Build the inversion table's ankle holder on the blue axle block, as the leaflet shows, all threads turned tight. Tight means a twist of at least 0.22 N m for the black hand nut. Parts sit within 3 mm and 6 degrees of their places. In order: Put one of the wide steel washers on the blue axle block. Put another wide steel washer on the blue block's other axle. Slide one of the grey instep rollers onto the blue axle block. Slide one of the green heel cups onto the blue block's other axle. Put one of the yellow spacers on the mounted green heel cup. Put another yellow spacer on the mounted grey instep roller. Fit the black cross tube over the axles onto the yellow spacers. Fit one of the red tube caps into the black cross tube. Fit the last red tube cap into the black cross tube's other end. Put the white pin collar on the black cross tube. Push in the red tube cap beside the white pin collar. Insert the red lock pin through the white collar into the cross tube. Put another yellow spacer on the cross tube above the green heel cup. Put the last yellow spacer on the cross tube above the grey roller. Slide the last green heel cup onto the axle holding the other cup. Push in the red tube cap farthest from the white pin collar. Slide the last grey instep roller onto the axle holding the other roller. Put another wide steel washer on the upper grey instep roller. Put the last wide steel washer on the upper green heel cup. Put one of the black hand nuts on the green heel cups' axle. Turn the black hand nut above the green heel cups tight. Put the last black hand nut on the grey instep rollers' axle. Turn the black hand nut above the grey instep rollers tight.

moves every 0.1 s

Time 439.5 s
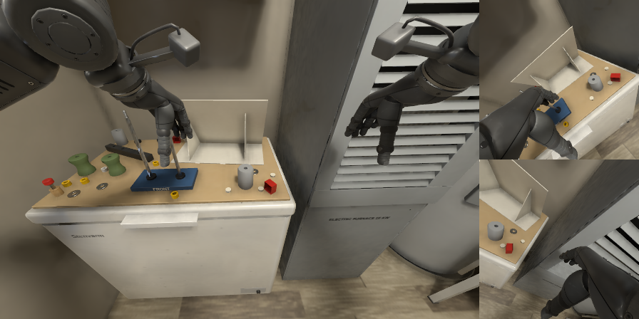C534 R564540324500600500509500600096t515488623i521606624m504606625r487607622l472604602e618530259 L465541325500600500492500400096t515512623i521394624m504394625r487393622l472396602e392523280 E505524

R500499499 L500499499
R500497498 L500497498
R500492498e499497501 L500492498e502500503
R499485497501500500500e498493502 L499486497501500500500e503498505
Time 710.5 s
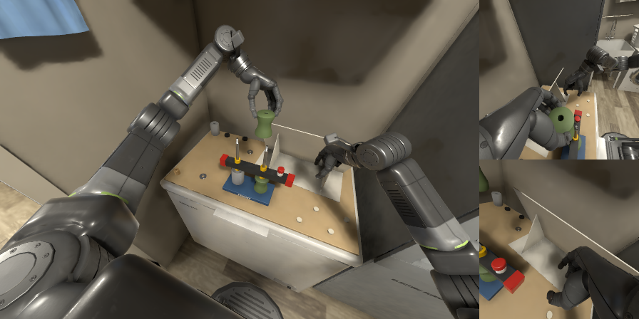C544 R568605346475597506524500597031t516515624i515579625m506543574r490540566l478539559e606595256 L519561365509587451402500481052t515486624i521420625m503419626r487426622l472424609e444557337 E523544

L509498475500506499500
L504499487500503499500
hold
L500499499499500500500
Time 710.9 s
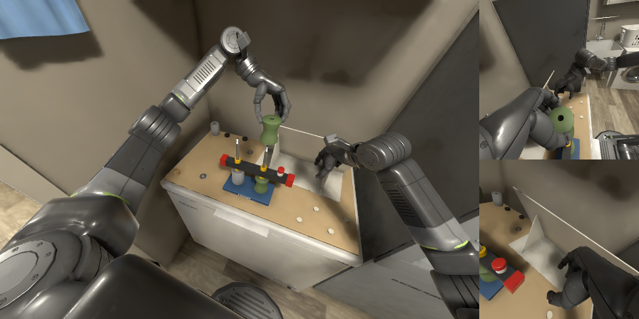C544 R569605346475597506524500597031t516515624i515579625m506543574r490540566l478539559e606595256 L522561357505587451401500489052t515486624i521420625m503419626r487426622l472424609e444558337 E523544

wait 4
L499498499
hold
hold
Lt500479496m502509498
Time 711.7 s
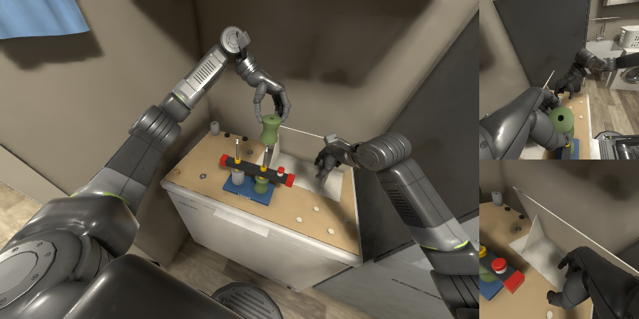C544 R569605346475597506524500597031t516515624i515579625m506543574r490540566l478539559e606595256 L522561357505586450401500489052t515486624i521420625m503419626r487426622l472424609e444558337 E523544

hold
hold
L499500498501500500500
L499502497
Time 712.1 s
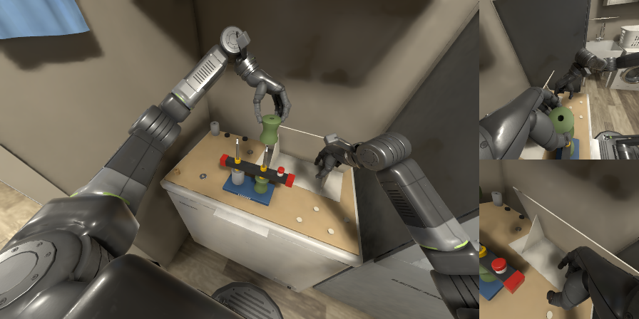C544 R569605346475597506524500597031t516515624i515579625m506543574r490540566l478539559e606595256 L522561357505587450401500489052t514486624i521421625m504419625r487426622l472424609e444558337 E523544

L499503496501500500500
L499503496501500500500
L499503496
L499503496501500500500
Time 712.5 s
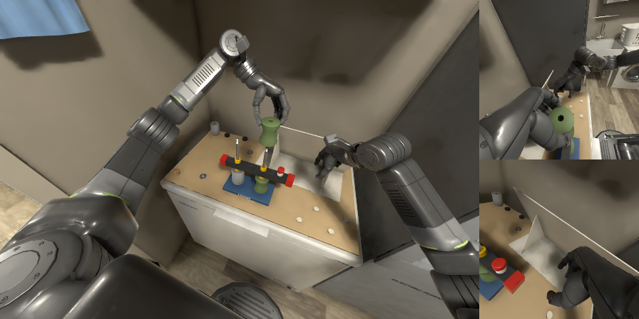C544 R569605346475597506524500597031t516515624i515579625m506543574r490540566l478539559e606595256 L522563356505587451401500489052t514486624i521421625m504419625r487426622l472424609e443560337 E523544

L499503496502500500500t502478496
L499503496
L499503496501500499500
L499504498
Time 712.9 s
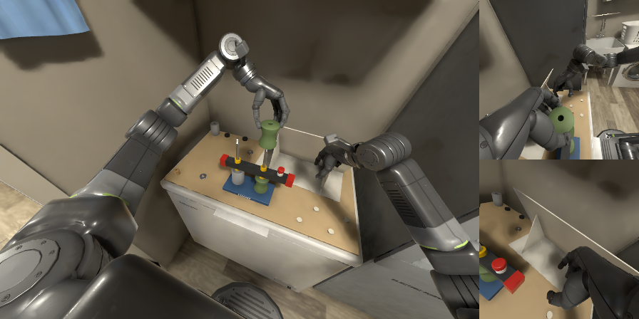C544 R569605346475597506524500597031t516515624i515579625m506543574r490540566l478539559e606595256 L522565355506588453401501489052t515486624i521420625m504419625r487426622l472424609e441561336 E523544

L499504499
L500504499
L500504498
L500504498
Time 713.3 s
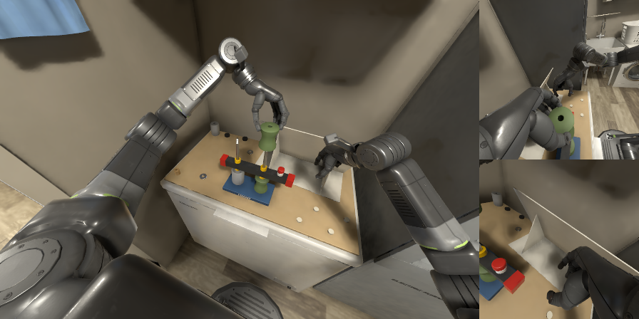C544 R569605346475597506524500597031t516515624i515579625m506543574r490540566l478539559e606595256 L521567355506588453401501489052t515486624i521420625m504419625r487426622l472424609e440563336 E523544

L500504499
L500504499
L500504499
L500504499
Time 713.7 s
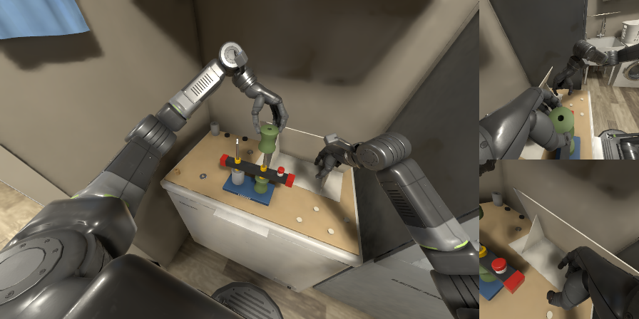C544 R569605346475597506524500597031t516515624i515579625m506543574r490540566l478539559e606595256 L521569355506588453401501489052t515486624i521420625m504419625r487426622l472424609e440564336 E523544

L500504498
L500504498
L500503499
L500502499
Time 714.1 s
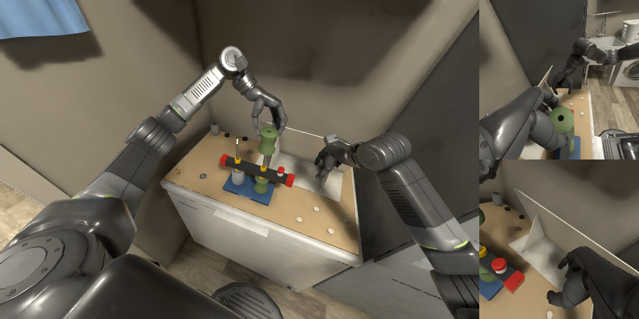C544 R569605346475597506524500597031t516515624i515579625m506543574r490540566l478539559e606595256 L522571355506588453401501489052t515486624i521420625m504419625r487426622l472424609e440565336 E523544

L500501498
Lt503478497
hold
L499499499
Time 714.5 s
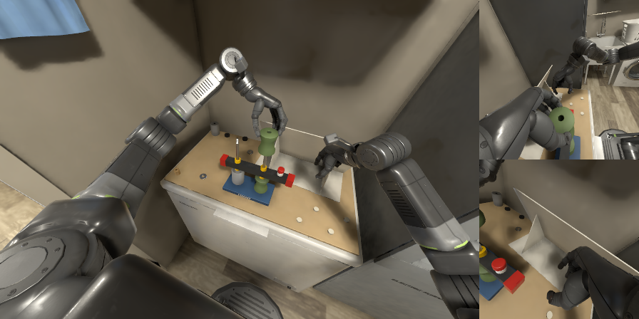C544 R569605346475597506524500597031t516515624i515579625m506543574r490540566l478539559e606595256 L522572355506588453401501489052t516486624i521420625m504419625r487426622l472424609e439566336 E523544

hold
L500501499
L500508499
L500516498
